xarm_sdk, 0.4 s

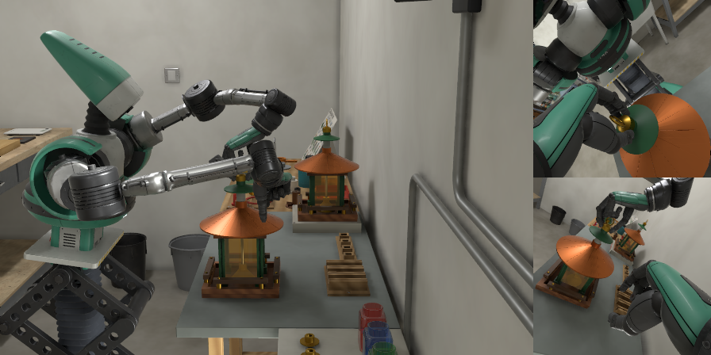R 507 -262 283, -2 34 -94, 11 94 34, 24, tips 15 20 124, 15 74 125, 6 43 74, -10 40 66, -21 39 59. L 431 -14 303, -2 -2 -100, 100 -9 -2, 20, tips 16 -29 124, 24 -64 125, 6 -64 125, -10 -43 56, -22 -42 51. Base. Camera 573 -1692 700, -4 97 -23, 100 4 -1
right.set_servo_cartesian([506.8, -262.1, 283.3, 160.4, -3.2, 174.7])
right.set_gripper_position(214)
right.move_thumb(15.3, 19.6, 124.2)
right.move_index(15.3, 74.4, 125.2)
right.move_middle(5.9, 43.2, 74.2)
right.move_ring(-9.7, 40.2, 66.0)
right.move_little(-21.0, 38.7, 59.0)
left.set_servo_cartesian([431.5, -14.3, 302.6, -178.9, 1.4, 85.1])
left.set_gripper_position(179)
left.move_thumb(15.7, -28.6, 124.2)
left.move_index(23.6, -63.8, 124.9)
left.move_middle(6.4, -63.8, 125.1)
left.move_ring(-9.9, -43.0, 55.8)
left.move_little(-21.9, -41.8, 50.6)
base.move(0.0, 0.0, 0.0)

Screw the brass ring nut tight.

right.set_servo_cartesian([506.4, -263.0, 283.5, 160.3, -3.2, 174.7])
right.set_gripper_position(215)
right.move_thumb(15.3, 20.0, 124.2)
right.move_index(14.9, 73.4, 125.2)
right.move_middle(5.9, 43.3, 74.4)
right.move_ring(-9.8, 40.1, 65.8)
right.move_little(-20.6, 38.5, 58.8)
left.set_servo_cartesian([430.8, -14.4, 303.3, -179.4, 0.7, 76.5])
left.set_gripper_position(196)
left.move_thumb(16.0, -27.4, 124.3)
left.move_index(23.8, -64.9, 124.9)
left.move_middle(6.4, -64.9, 125.0)
left.move_ring(-10.0, -43.2, 55.7)
left.move_little(-21.5, -41.8, 50.5)
base.move(0.1, 0.1, 0.0)
